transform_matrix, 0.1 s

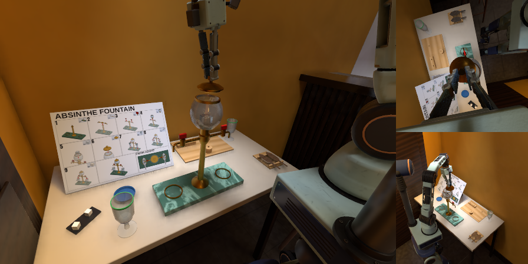R 373 252 448, 5 -21 -98, -97 -25 0, 20. Base. Camera -164 459 535, 84 -28 -46, -29 -96 6
matrix: 0.246 -0.968 0.052 0.373 -0.946 -0.252 -0.206 0.252 0.212 0.002 -0.977 0.448; gripper: 0.020
base: 0.000 0.000 0.000

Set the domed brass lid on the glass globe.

matrix: 0.247 -0.968 0.052 0.355 -0.946 -0.253 -0.206 0.263 0.212 0.001 -0.977 0.440; gripper: 0.001
